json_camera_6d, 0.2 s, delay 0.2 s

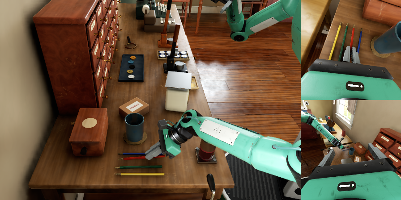R 236 -389 956, -54 66 -51, -81 -58 11, 110. L -4 198 874, -71 59 38, -9 -61 79, 6. Camera 723, 2 -79 -61
{"right": {"position": [0.236, -0.389, 0.956], "rotation": [0.224, -0.475, -0.851, -0.810, -0.577, 0.108], "gripper": 0.110}, "left": {"position": [-0.004, 0.198, 0.874], "rotation": [-0.695, -0.527, -0.489, -0.089, -0.612, 0.786], "gripper": 0.006}}

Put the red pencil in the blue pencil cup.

{"right": {"position": [0.236, -0.389, 0.956], "rotation": [0.225, -0.476, -0.850, -0.809, -0.577, 0.108], "gripper": 0.110}, "left": {"position": [-0.007, 0.124, 0.845], "rotation": [-0.844, -0.328, -0.424, -0.141, -0.628, 0.765], "gripper": 0.000}}
